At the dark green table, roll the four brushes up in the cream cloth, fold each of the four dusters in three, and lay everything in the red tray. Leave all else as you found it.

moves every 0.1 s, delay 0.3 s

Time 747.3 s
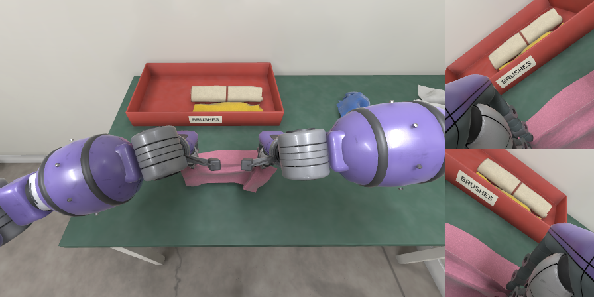C554 R526609319499600500501500600000t514540624i522550625m503547625r488547621e599542285 L479609319500600500500500400000t515460624i522450626m505451626r487453622e407575273 E500554

hold
R500501503499499500500 L499501503499500500500
R500502507497499500500 L499503506497500500500
R500504511496499499500 L500504510496500500500
R500505514495499499500 L500505512495499500500e503495507
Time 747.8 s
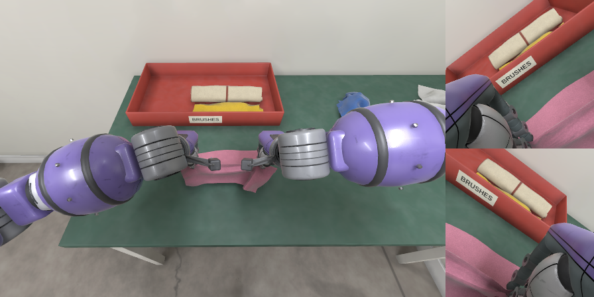C554 R526609319500600500500500600000t514540624i522550625m503547625r488547621e599542286 L479609319500600499500499400000t515460624i522450626m505451626r487453622e407575274 E500554

R500505515494499500500 L499506514495499500500
R500505516494499500500 L499506514494499500500
R500507515494499500500 L500507513494499500500
R500506515494500500500 L500506513494499500500
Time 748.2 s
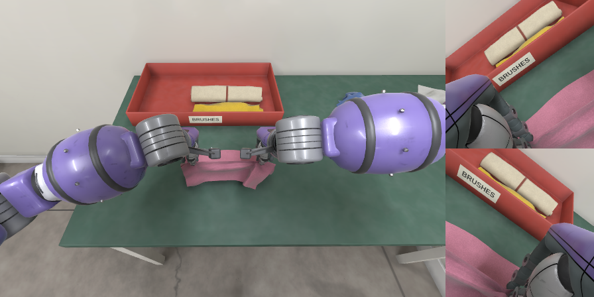C554 R526611325500600493499507600000t514540624i522550626m503547625r488547621e598541287 L479611324500600493501493400000t515460624i522450626m505451626r487453622e409573276 E500554

R500506515494500500500 L500507513494500500500
R500507514494499500500 L499507513494500500500
R500508514494499500500 L499507513494499500500
R500508514494499500500e490498508 L500508513494499500500
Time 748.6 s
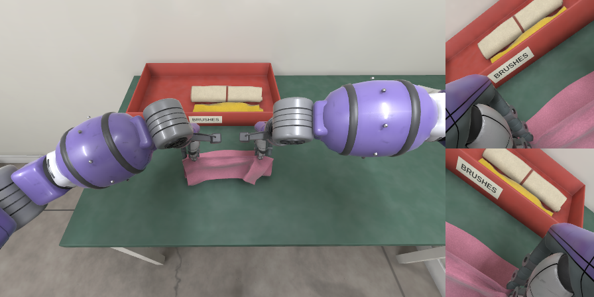C554 R526613330500599485498515599000t514540624i522550626m503547625r488547621e596541289 L479614329500599485502485401000t515460624i522450626m505451626r487453622e411573278 E500554

R500509513494499500500 L499509512494499500500
R499509513494499499500 L499509511493499499500
R499510512494499499500 L499509512493499499500
R500511512493499500500 L499511511494499500500
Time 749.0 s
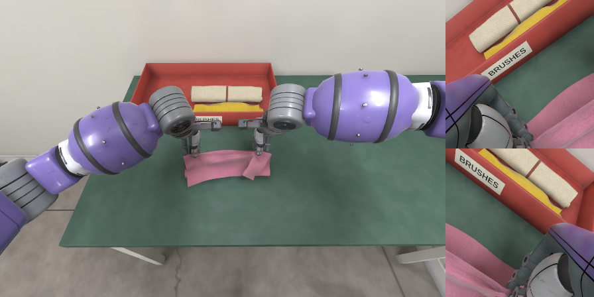C554 R525617336501597475497525597000t514540624i522550626m503548626r488547621e591540292 L479617334500597474503474403000t515460624i522450626m505451626r487453622e416573282 E500554

R500512511493500500500 L500512510494500500500
R500511511494500500500 L499512509493500500500
R500512510494499499500 L499512509493499500500
R499513509494499499500 L499513509494499500500
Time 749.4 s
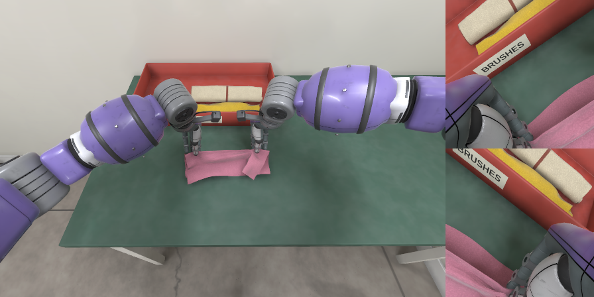C554 R525621340502594466496534594000t514540624i522550626m503548626r488547621e587542295 L479621338501594466504466406000t515459624i522450626m505451626r487453622e419573284 E500554

R500513507494499500500 L499512507495499500500
R500512506495499500500 L499512505495499499500
R500509504496499500500 L500509503
R500506503 L500506502498500500500
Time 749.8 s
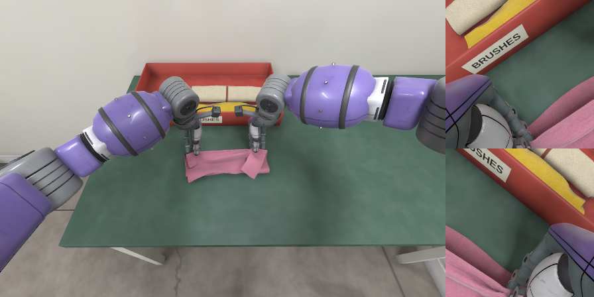C554 R525627344503590457495543590000t514541624i522550626m503548626r488547621e580545298 L479627341502590456504456410000t515459624i522450626m505451626r487453622e424573287 E500554

L500503501
hold
R500500500
hold
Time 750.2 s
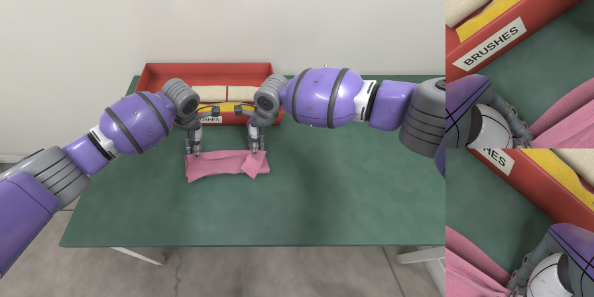C554 R525629345503588453494547588000t514541624i522550626m503548626r488547621e577547298 L479629342503588453505453412000t515459624i522450626m505451626r487453622e426573288 E500554

hold
R500501501498500500500 L499501501498500500500
R500502502497501500500 L499502502497500500500
R501503504496501499500 L499503504496500500500
R501504504496500499500 L499503504496500500500
R501503503496500500500 L499502503497500500500
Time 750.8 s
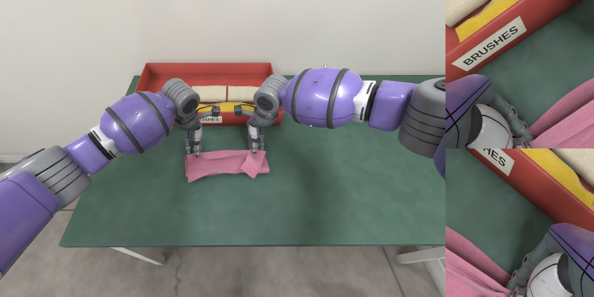C554 R525630345503588452495548588000t514541624i522550626m503548626r488547621e576548299 L478630342503587452505452413000t515459624i522450626m505451626r487453622e427573288 E500554

R500502501 L498502502498500500500
R500501501499500500500
hold
hold
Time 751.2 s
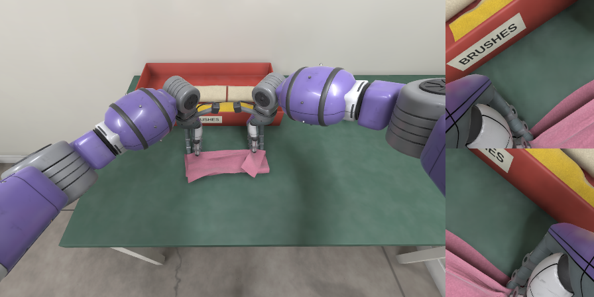C554 R525631346503585448495552585000t514541624i522550626m503548626r488547621e573549299 L478631343503585448505448415000t515459624i522450626m505451626r487453622e430572290 E500554

hold
Rt505532483i497480490m502490494r500501500 Lt505466481i496522489m500511493r500498500
R502499500501500500500t503516493i498493496m501500498r499508501 L499499500501500500500t503483492i498506497m499501497r500492500
R502499500502500500500t501496499i499510500m499513500r499516502 L499499501502500500500t501504499i499492499m498489499r500488501
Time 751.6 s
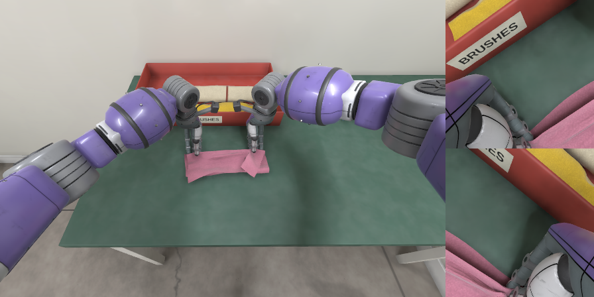C554 R525631347503585447495553585000t514541624i522550626m503548626r488547621e572549300 L478631344503585447505447415000t515459624i522450626m505451626r487453622e430572290 E500554

R501499501502500500500t500488501i499511499m498514500r500512500 L500499501502500500500t500512500i499488500m499485500r500486500
R501499501502500500500t500485502i500511499m499514500r501508499 L500500501502499501500t500514501i499487499m499487500r500489500
Rt500490502i500507500m500506500r501504499 Li500492500m500494500
R500500500501499500500t500497500i500503500r500503500 L500499500501500500500t500503501i500498500m499499500
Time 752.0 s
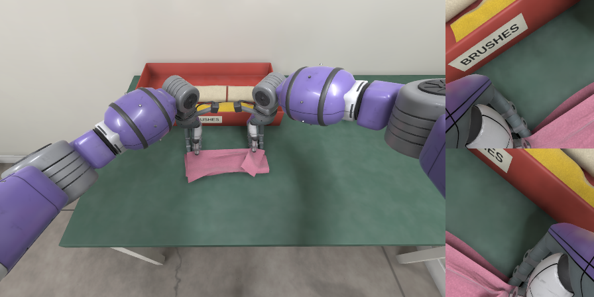C554 R525631347503586448495552585001t515541622i521556626m504556625r487559623e573549300 L478631344503586448505448415000t515459623i521444625m504444625r487444622e430572290 E500554

Rm500499500 Li500501500m500501500
Rt500501500i500499500 L500500500t500499500
hold
hold
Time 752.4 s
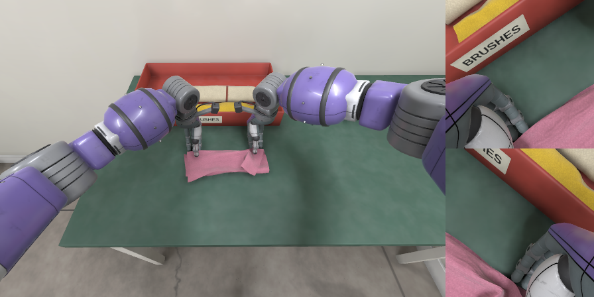C554 R525630347503586450495550586021t515529624i521565625m504565626r488564622e574548299 L478630344503587450505450414022t515472625i521435625m504435625r487435622e429572289 E500554

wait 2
R500499503502500500500 L500499503502500500500
R499499506505501500500 L500499507504500500500
R499498510507501500500e502495500 L500498510507500500500
R499497511509500501500e504494500 L500497510510500501500e494497499
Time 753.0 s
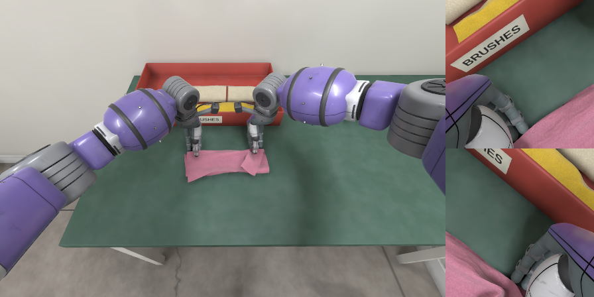C554 R525631347503586450495550586020t515529625i521564625m504564626r487565622e574549299 L478631344503587450505450414020t515471624i521435625m504435625r487435622e429572289 E500554

R500495507511500501500 L500495506511500501500
R501493502512500501500 L500493502511500500500
R501490498511500501500 L499490499511500500500
R500486497510500501500 L499486498511500501500
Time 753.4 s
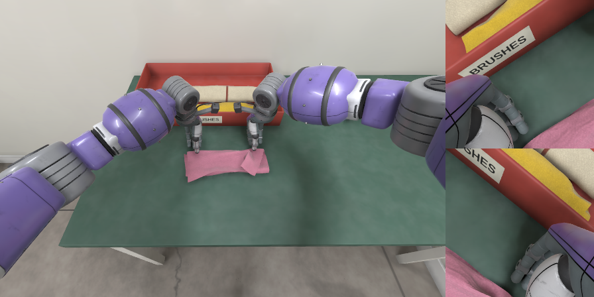C554 R525630351502592460495540591020t515529625i521564625m504564626r487565622e576547299 L478630349502592460506460408020t515471624i521435625m504435625r487435622e427571289 E500554

R500485497509500500500 L498485497510500501500
R501485496509500500500 L498486497508500500500
R501486496507500501500 L499486497506500500500
R501487496506500501500 L499487497505500501500
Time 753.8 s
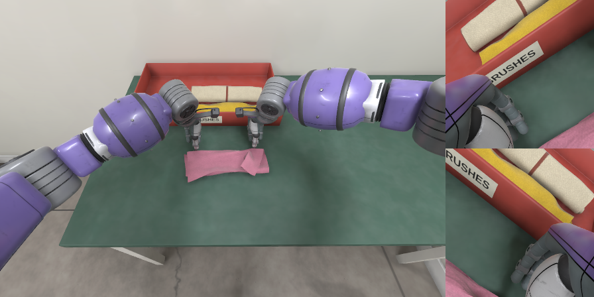C554 R525626351501596473495527596020t515529625i521564625m504564626r487565622e581545297 L478626349502596474506474404020t515471624i521435625m504435625r487435622e422572286 E500554

R501491497504500500500 L500491498504500501500
R501494497 L499494499503500500500
R500497498501500500500
hold
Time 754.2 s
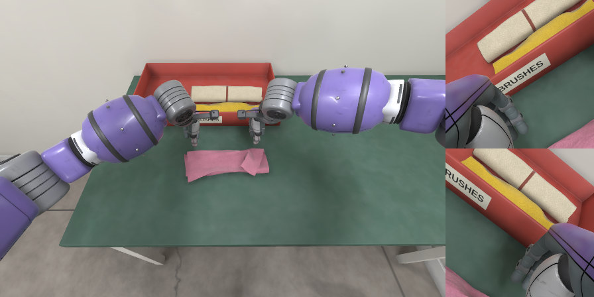C554 R525620350501599485494515599020t515529625i521564625m504564626r487565622e587542295 L477620348501599484506484401020t515471624i521435625m504435625r487435622e418572284 E500554

R500500500
hold
R500500500t500497500i500503500m500503500r500503500
R499500497502500500500t500495500i500505500m500505500r500505500
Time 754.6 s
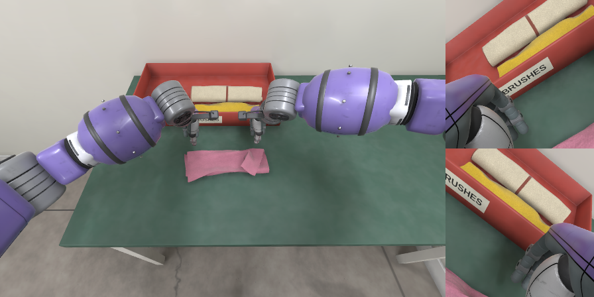C554 R526619350501599487495513599020t515529625i521564625m504564626r487565622e588542294 L477619348501599486506486401020t515471624i521435625m504435625r487435622e417572284 E500554

R497501492504500500500e503500498
R496502487507500500500e505502496
R495502485510500501500r500501500
R496504484510500501500
R496505484510500501500
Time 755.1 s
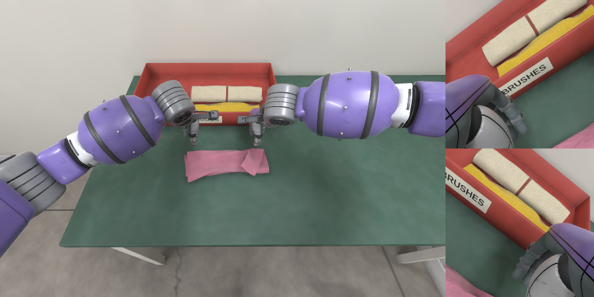C554 R525619347501600492495508600029t515525625i521569625m504569626r487569622e589543293 L477619348501599486506486401020t515471624i521435625m504435625r487435622e417572284 E500554

R497506486511501500500
R497508487511500500500
R497509487510500501500
R499510487509500501500
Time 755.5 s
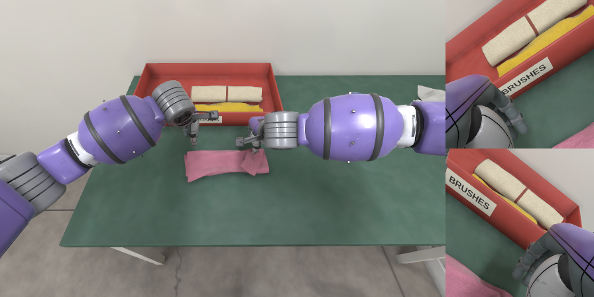C554 R523621341500600508495492600030t515525624i521569625m504569626r487570622e592548290 L477619348501599486506486401020t515471624i521435625m504435625r487435622e417572284 E500554

R500512489507500500500e500512495
R500514492505500500500e499511497
R500514495504500500500e498510497
R500514495
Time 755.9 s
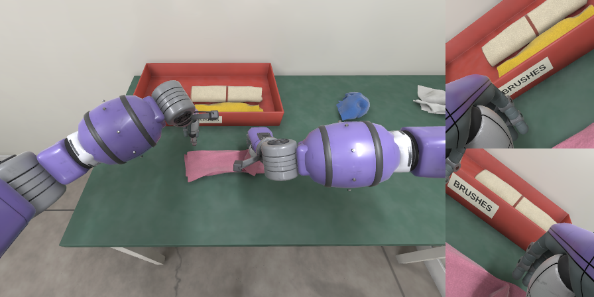C554 R522624337499598520495480598030t515525624i521569625m504569626r487570622e593553287 L477619348501599486506486401020t515471624i521435625m504435625r487435622e417572284 E500554

R500509497502500500500 L500499500
R500508498
hold
R500502500
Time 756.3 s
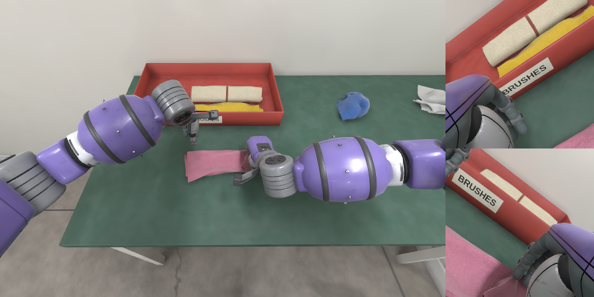C554 R522630335499597525495475597030t515525624i521569625m504569626r487570622e592558286 L477619348501599486506486401020t515471624i521435625m504435625r487435622e417572284 E500554

Rt500499500
hold
Rt500498500
hold
R502500500
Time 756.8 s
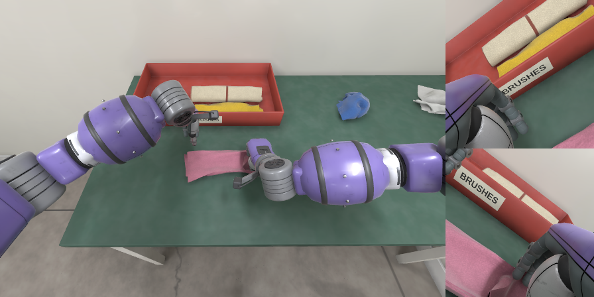C554 R522631335499597525495475597029t515525624i521569625m504569626r487570622e592558286 L477619348501599486506486401020t515471624i521435625m504435625r487435622e417572284 E500554

R505501500t500498500
R508501500
R510501499501500501500
R510500500
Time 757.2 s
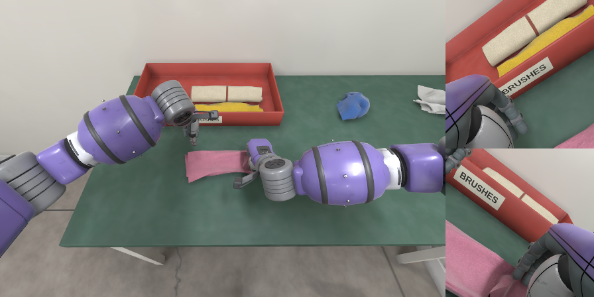C554 R523631335499597525495475597030t515524624i521569625m504569626r487570622e592558285 L477619348501599486506486401020t515471624i521435625m504435625r487435622e417572284 E500554

R510500500t500499501
R510500501
R510501501
R510501501t499500500e505495498
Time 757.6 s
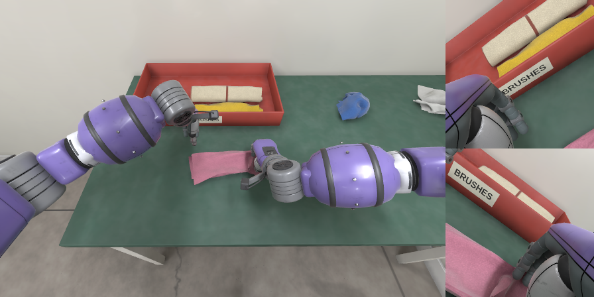C554 R527631335498597526495474596030t515524624i521569625m504569626r487570622e595558283 L477619348501599486506486401020t515471624i521435625m504435625r487435622e417572284 E500554

R510501502
R510500503
R510500503
R510499502
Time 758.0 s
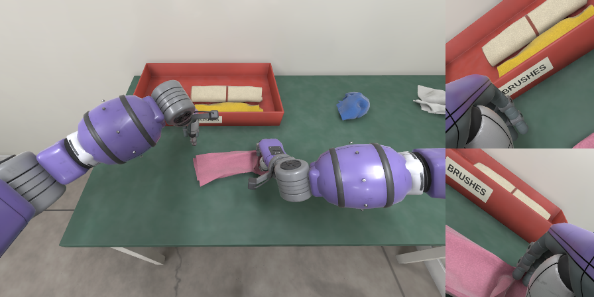C554 R531631335498597526495474596030t516524625i521569625m504569626r487570622e598556281 L477619348501599486506486401020t515471624i521435625m504435625r487435622e417572284 E500554

R508497501
R506494501t499499500
R504492501
R502491500499500500500
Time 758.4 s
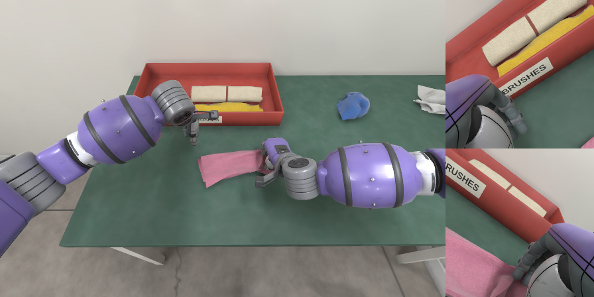C554 R535631336498597526495474596030t515524625i521569625m504569626r487570622e601554279 L477619348501599486506486401020t515471624i521435625m504435625r487435622e417572284 E500554

R501490500497500500500t500501500
R500490500496500500500
R499490500495500499500
R497491500494500499500
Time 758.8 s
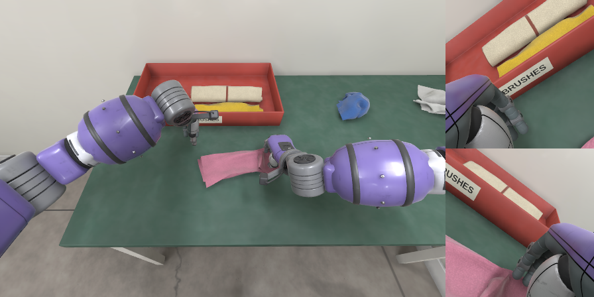C554 R536627336498597524495476597031t514524625i521569625m504569626r487570622e603552279 L477619348501599486506486401020t515471624i521435625m504435625r487435622e417572284 E500554

R496490500494500500500
R495491499494500500500e497489507
R494492499495500500500
R493493499495500500500
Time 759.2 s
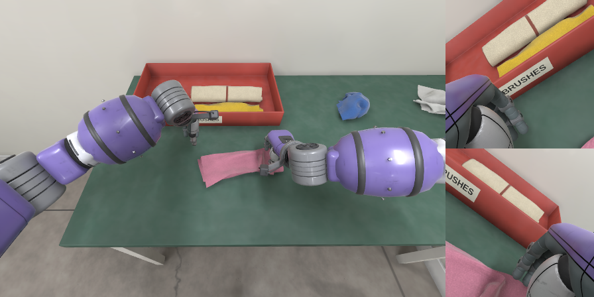C554 R535623336499599517495483598030t515524625i521569625m504569626r487570622e603548280 L477619348501599486506486401020t515471624i521435625m504435625r487435622e417572284 E500554

R492495498495500499500
R492495499496500499500
R493497499496500500500
R495497500
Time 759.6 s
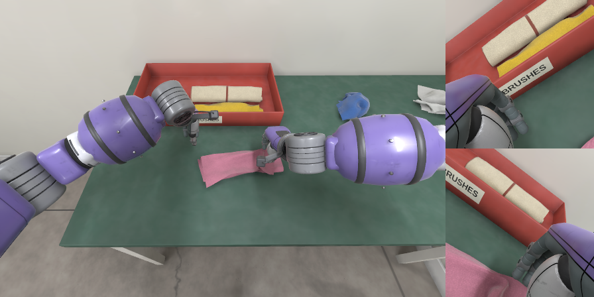C554 R533620335499599510495490599030t515525625i521569625m504569626r487570622e601546282 L477619348501599486506486401020t515471624i521435625m504435625r487435622e417572284 E500554

R496498500499500500500
hold
R499500500
hold
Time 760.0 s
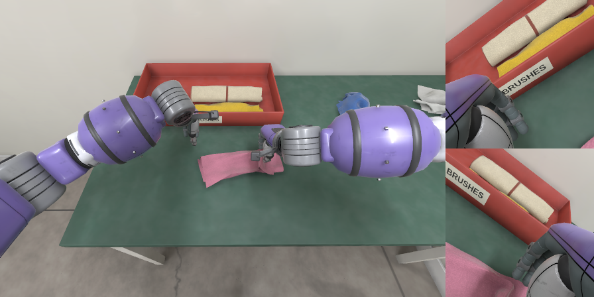C554 R530619334499600506495494600030t515525625i521569625m504569626r487570622e599544285 L477619348501599486506486401020t515471624i521435625m504435625r487435622e417572284 E500554

hold
R501500500 L502500496t500505500i500495500m500495500r500495500
R502500500502499500500 L505500491501499500500
R504501500503499500500 L508501486502499500500
R505502499504498501500 L510501483503498501500i500499500
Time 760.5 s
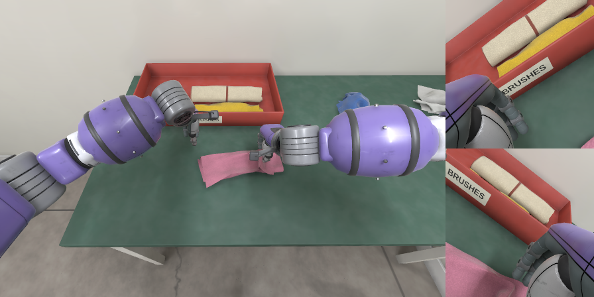C554 R530619334500600506495494600030t515525625i521569625m504569626r487570622e599544285 L477619347501599486506486401023t515472624i521434625m504434625r487434622e417572284 E500554

R504502499505498501500 L510501483503498501500
R505503499505498500500 L512502482503498500500
R504504499505498500500 L512503482503498500500
R504504500506498501500 L512503483503498500500e504506498
